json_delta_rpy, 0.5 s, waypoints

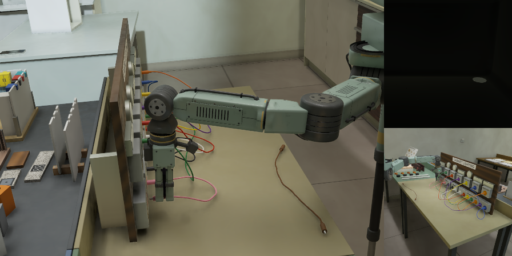R 831 179 64, 7 0 -100, 0 -100 0, 11. Base. Camera 813 1271 723, -5 -91 -41, -99 9 -7

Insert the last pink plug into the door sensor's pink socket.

{"arm": {"position": {"x": 10.4, "y": 0.0, "z": -0.2}, "rotation": {"roll": 0.5, "pitch": -2.8, "yaw": 0.0}, "grip": 0.00}, "base": {"forward": -0.1, "left": 0.0, "turn_left": 0.0}}
